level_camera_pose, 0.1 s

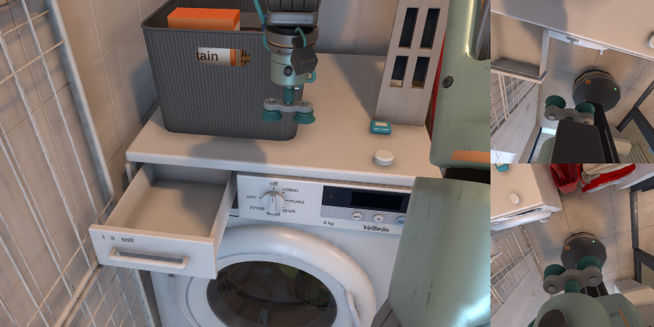R 398 158 438, 0 100 0, 98 0 -18, 40. L 56 307 549, 0 100 0, 98 0 -18, 40. Camera 1310, -1 58 82, 100 2 0
R599539359500600500598500482040 L514577387500600500598500482040

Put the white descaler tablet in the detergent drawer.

R600539359 L525582394500600500598500482040
